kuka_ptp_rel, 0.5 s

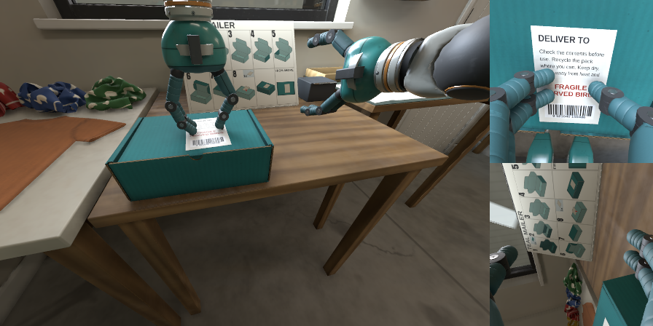R joints 24 57 -24 128 -7 -46 -116, 546 -239 157, 95 18 -26, -25 -4 -97, 110, tips 0 -64 145, 12 63 147, -12 63 147. L joints 101 31 -80 83 -92 83 -14, 495 -8 101, 0 1 -100, 3 -100 -1, 34, tips 0 26 145, 12 -25 147, -12 -25 146. Torso joints 444. Base. Head -12 38. Camera 189 -18 237, 77 -16 -61, -21 -98 0

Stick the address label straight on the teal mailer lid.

R: PTP_REL {A1 -0.08, A2 -0.02, A3 0.00, A4 0.06, A5 -0.07, A6 -0.02, A7 0.01}
R: GRIP(109.9)
L: PTP_REL {A1 0.72, A2 1.68, A3 0.62, A4 5.85, A5 0.41, A6 1.00, A7 4.32}
L: GRIP(34.9)
L: SET_index({index_x 0.0, index_y -0.2, index_z 0.0})
